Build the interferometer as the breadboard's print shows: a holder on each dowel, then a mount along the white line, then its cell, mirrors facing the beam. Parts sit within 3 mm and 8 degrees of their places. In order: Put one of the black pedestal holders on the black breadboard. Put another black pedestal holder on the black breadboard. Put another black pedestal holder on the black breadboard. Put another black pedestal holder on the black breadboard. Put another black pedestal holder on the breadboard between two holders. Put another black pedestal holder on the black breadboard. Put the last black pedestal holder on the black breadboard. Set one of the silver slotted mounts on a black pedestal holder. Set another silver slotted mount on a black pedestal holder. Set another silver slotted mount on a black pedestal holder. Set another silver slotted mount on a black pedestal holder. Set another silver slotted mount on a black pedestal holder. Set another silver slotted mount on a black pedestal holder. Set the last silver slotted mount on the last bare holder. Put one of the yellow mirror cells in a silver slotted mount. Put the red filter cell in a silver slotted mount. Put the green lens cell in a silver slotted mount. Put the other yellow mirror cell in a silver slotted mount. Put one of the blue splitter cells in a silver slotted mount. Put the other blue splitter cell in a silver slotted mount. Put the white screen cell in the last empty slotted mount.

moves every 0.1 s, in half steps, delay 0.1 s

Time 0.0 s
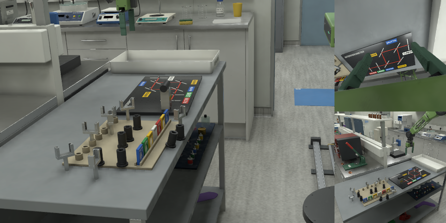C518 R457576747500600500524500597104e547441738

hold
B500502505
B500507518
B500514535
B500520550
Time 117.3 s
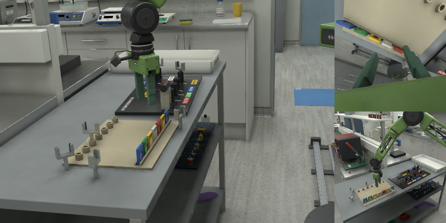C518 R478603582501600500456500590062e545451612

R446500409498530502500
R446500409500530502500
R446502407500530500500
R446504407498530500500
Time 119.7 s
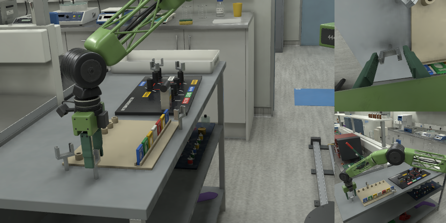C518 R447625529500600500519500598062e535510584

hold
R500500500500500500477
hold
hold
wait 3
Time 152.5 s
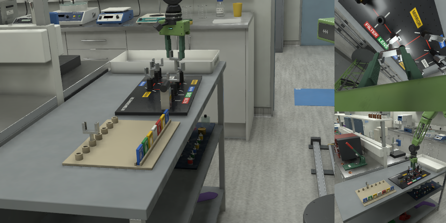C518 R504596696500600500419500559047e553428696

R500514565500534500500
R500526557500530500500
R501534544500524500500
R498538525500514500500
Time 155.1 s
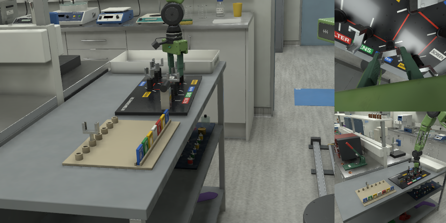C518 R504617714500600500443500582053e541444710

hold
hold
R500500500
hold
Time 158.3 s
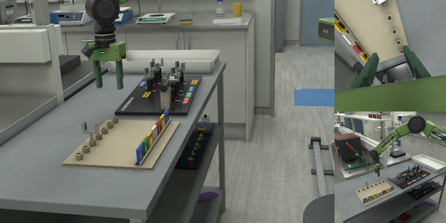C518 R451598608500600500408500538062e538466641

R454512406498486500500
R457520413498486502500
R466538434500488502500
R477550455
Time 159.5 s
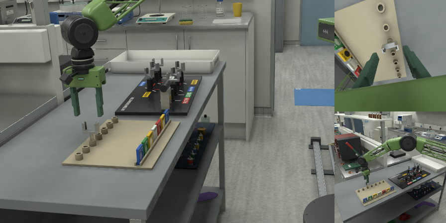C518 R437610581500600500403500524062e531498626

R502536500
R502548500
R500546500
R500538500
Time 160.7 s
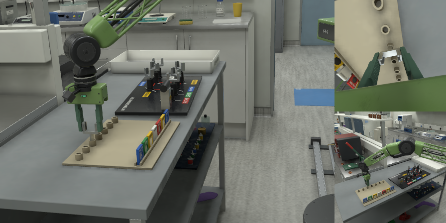C518 R437623581500600500403500524047e530506625

hold
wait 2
R500482500
R500460502
R505438509
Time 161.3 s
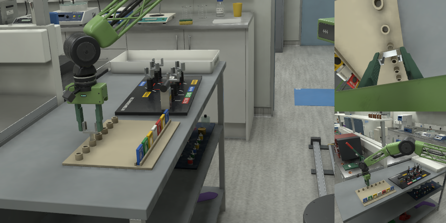C518 R437622581500600500403500524047e530505625

R513432520
R527434543
R540442565500498500500
R548458580
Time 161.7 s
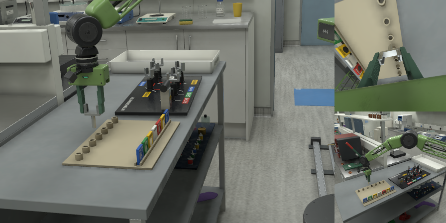C518 R439610584500600500403500524047e533490628

R553474585
R553488587502498498500
R556492589
R556496589
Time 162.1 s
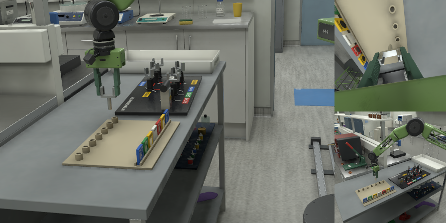C518 R451602604500600500403500522047e537469639

R554498591
R554500591500498500500
R556500589
R556500589
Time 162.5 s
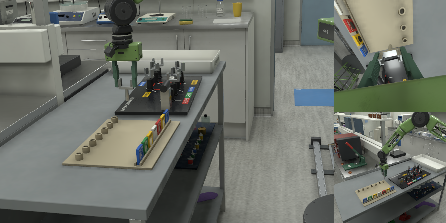C518 R464601624499600500402500521047e541455650

R554498589502498498500
R554500589
R554500589500498500500
R556500591
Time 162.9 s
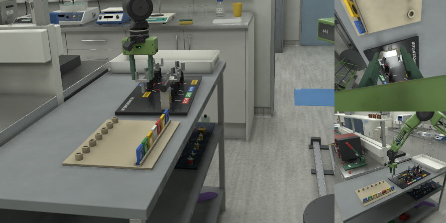C518 R476601643500600500402500520047e544446661

R554500591
R553504587502498498500
R551506581
R543508570
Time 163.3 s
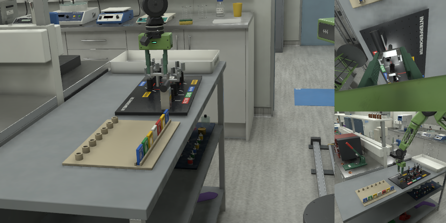C518 R488602663500600500402500519047e546439673

R535510557500500500500
R524516539
R516516524
R506510511
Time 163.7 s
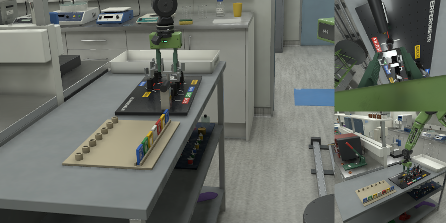C518 R496604675500600500402500519047e546437681

hold
hold
hold
R502512498
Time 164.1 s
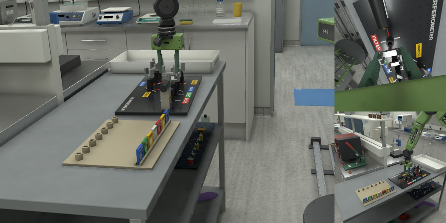C518 R497606677500600500402500519047e546437682

R501522496
R500524498
R500518500
R500518500
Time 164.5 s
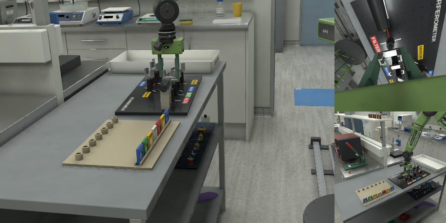C518 R497610677500600500402500519047e544440682

R500522500
R500526500
R500524500
R500520500
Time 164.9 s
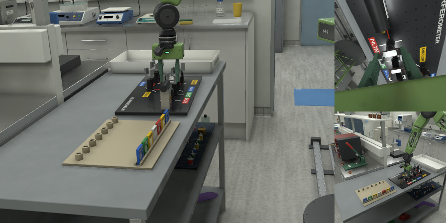C518 R497614677500600500402500519047e541444681

R500514500
hold
hold
R500502500502498500515
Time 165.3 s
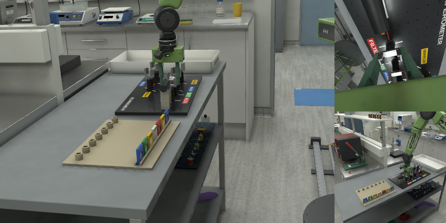C518 R497617677500600500402500519047e539446681

hold
R500502500500500500500
R500500500
hold
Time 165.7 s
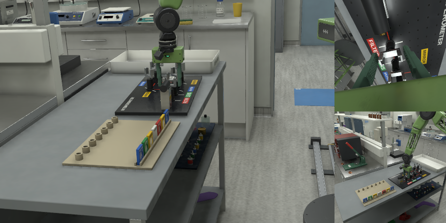C518 R497617677500600500402500518062e539447681

hold
R500480500
R500458498
R501436494
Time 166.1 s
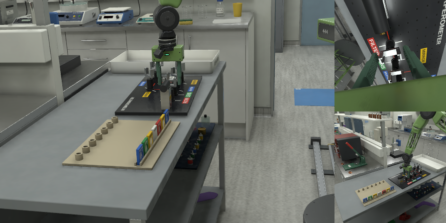C518 R497615676500600500402500518062e540445681

R499428482500500500462
R495434450500502500500
R492452416
R489474397500502500500
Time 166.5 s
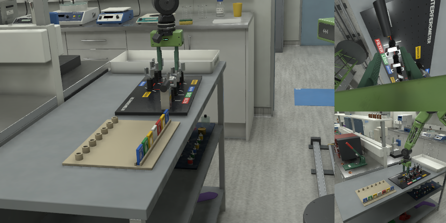C518 R496600669500600500402500519041e548435678

R490492392500504500500
R490500392
R488502391500502500500
R488500391
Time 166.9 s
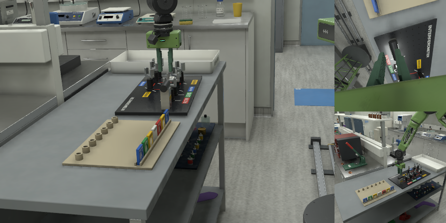C518 R494598645500600501402500521024e551435663

R490500390498502500500
R490504390498504500500
R490516394
R492540408500502500500
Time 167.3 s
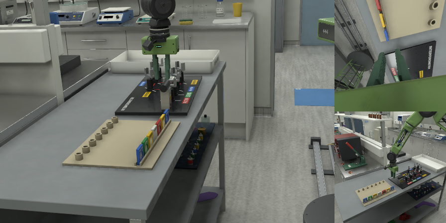C518 R492598624500600500403500523024e552440647

R491562427
R493572455
R498570476
R500554490498502500500
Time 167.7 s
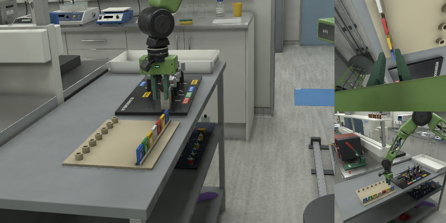C518 R490612607500600501403500524024e549452635

R499540496
R498520500
hold
hold
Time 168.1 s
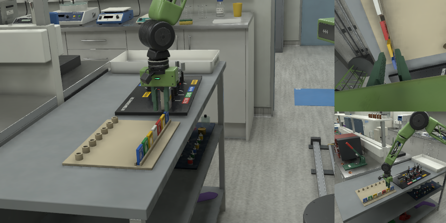C518 R490619606500600500403500524024e546458633

hold
R502514500
R502528500
R500536500
R500534500
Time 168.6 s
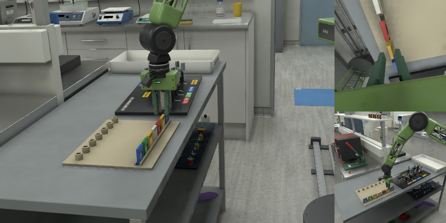C518 R490623606500600500403500524024e545460632

R500530502
R500520500
R500510500
hold
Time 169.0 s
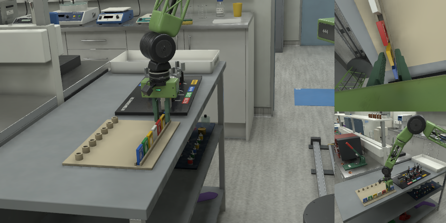C518 R490629607500600500403500524024e542465631

hold
R500500500500500502476
hold
hold
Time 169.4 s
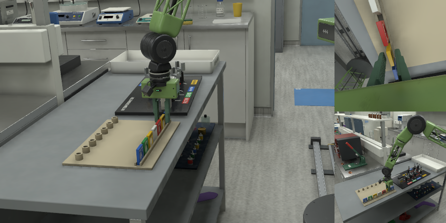C518 R490629607500600500403500524019e542465631

hold
hold
hold
hold
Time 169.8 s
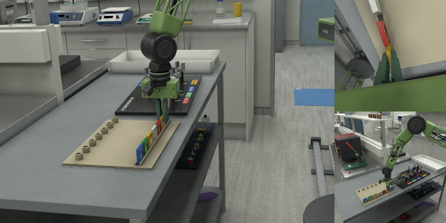C518 R490629606499600500403499524006e542465631

hold
R500482500
R500464500
R500448500
R500442500
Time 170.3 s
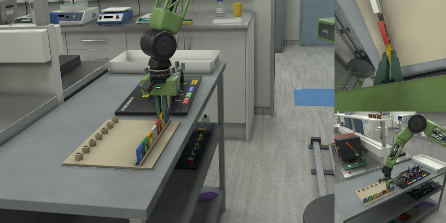C518 R490625606499600500403499524006e544462632

R500448502
R500458500
R500480500
hold
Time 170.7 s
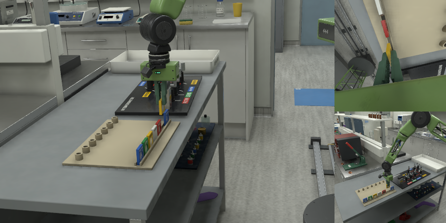C518 R490614607499600500403499524006e548454633

R500498500
hold
R500500500
hold
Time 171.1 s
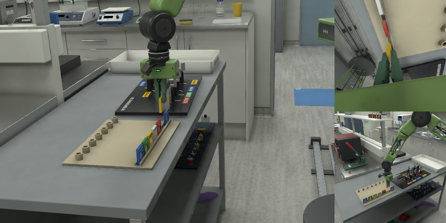C518 R490613607499600500403499524006e548453634

hold
R500500500
hold
hold
B500501495
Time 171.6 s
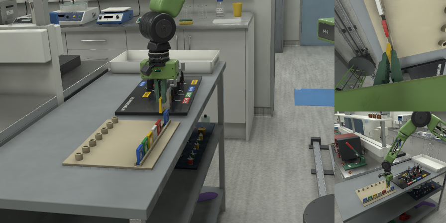C518 R490614607499600500403499524006e548454634

B500501481
R498500500 B500500464
B500499454
B500500457
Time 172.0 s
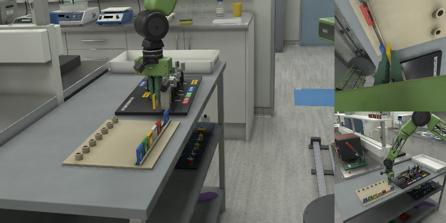C518 R483614622499600500405499531006e545454642

B500500471
hold
hold
hold
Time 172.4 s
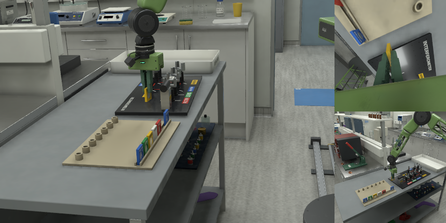C518 R478614638500600500408500538006e540454656

R500500500
hold
hold
R500488502500506500500
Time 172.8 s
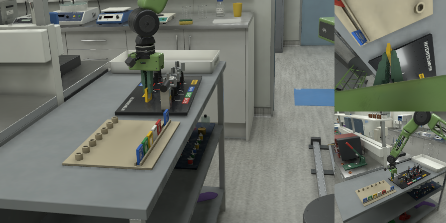C518 R479614637499600500407499538006e540454656

R501474506500514500500
R504464516500522500500
R508462527500528500500
R512464543500532500500
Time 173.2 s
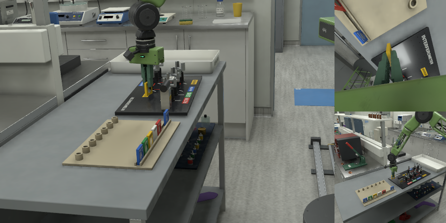C518 R479608639499600500413499549006e542450657

R518466554500534498500
R517474560500536498500
R518482564500538500500
R520488564500538500500
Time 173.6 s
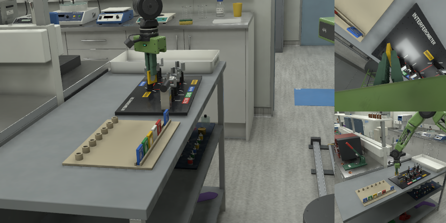C518 R482602650500600500427500568006e545442665

R518490566500536500500
R518492566500536500500
R518496566500538500500
R520498566500538498500
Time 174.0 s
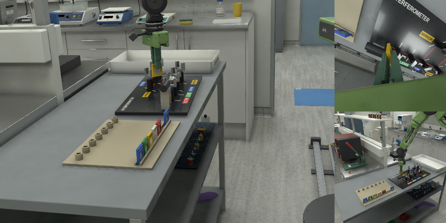C518 R487599666499600500452500588006e546438675

R518500568502536498500
R518500568502536500500
R518498566500536500500
R520498566500536500500
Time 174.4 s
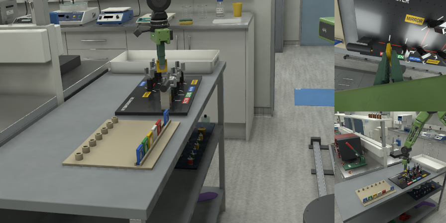C518 R491599680500600500478500598006e547435685

R518500566500538500500
R518502566500538500500
R520500566500536500500
R520500566500536500500
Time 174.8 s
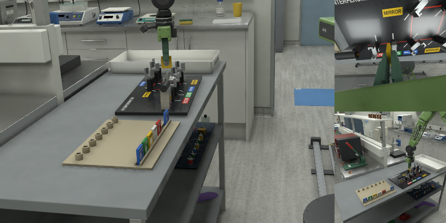C518 R495599693500600500503500600006e548433695

R518500568500538500500
R516500568500538500500
R518498566502536500500
R520500566502536500500
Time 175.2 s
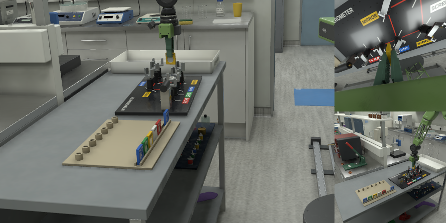C518 R500599710500600500535500594006e549432706

R520502566500538500500
R518502568500538500500
R518500566500536500500
R520502564500536500500
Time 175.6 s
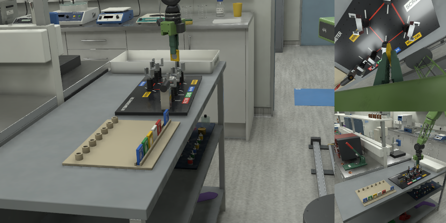C518 R504599724500600500560500580006e551431716

R519504562500534498500
R516504554500530498500
R511504545500524500500
R509506531502518500500
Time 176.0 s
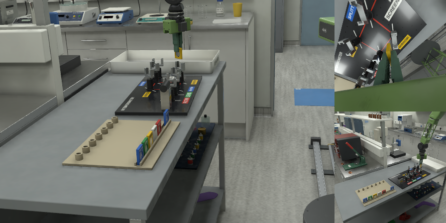C518 R508600737500600500577500563006e553431726

R505506519502512500500
R501504510500506500500
hold
hold
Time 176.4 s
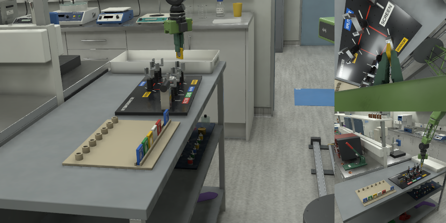C518 R509601741500600500582500557006e553432730

hold
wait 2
R502498500
hold
hold
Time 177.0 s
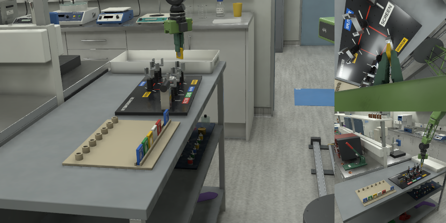C518 R509601741500600500582500557006e553431730

hold
R498510500500502500500
R498520500498502500500
R498520500
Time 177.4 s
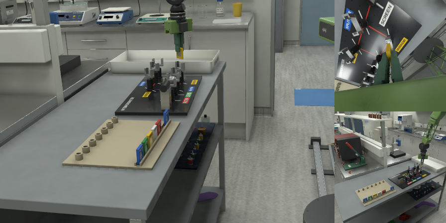C518 R509602741500600500582500557006e552432730

R500514500
R500510500
R500512500
R500516500
